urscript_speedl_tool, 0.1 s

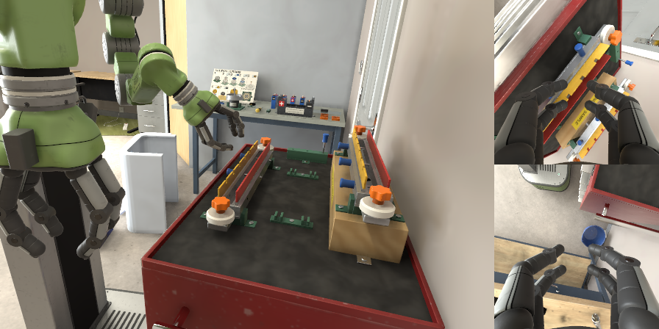R -192 215 297, 0 100 0, 100 0 2, 35, tips 19 -26 147, 18 26 147, -18 25 147, -18 -25 147. L -30 240 779, 68 71 17, 58 -67 46, 28, tips 19 22 147, 18 -22 146, -18 -22 147, -18 22 147. Base. Camera 1315, 2 37 93, 100 -5 0

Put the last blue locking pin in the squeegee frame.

speedl(in_tool([0.000, 0.000, 0.000, 0.00, 0.00, 0.00]), a=5) # right
rq_move(183) # right
set_thumb([0.000, 0.000, 0.000]) # right
set_index([0.000, 0.000, 0.000]) # right
set_middle([0.000, 0.000, 0.000]) # right
set_ring([0.000, 0.000, 0.000]) # right
speedl(in_tool([0.033, 0.126, 0.057, 0.09, 0.13, 0.65]), a=5) # left
rq_move(195) # left
set_thumb([0.000, 0.000, 0.000]) # left
set_index([0.000, 0.000, 0.000]) # left
set_middle([0.000, 0.000, 0.000]) # left
set_ring([0.000, 0.000, 0.000]) # left
set_base([0.000, 0.000, 0.00])
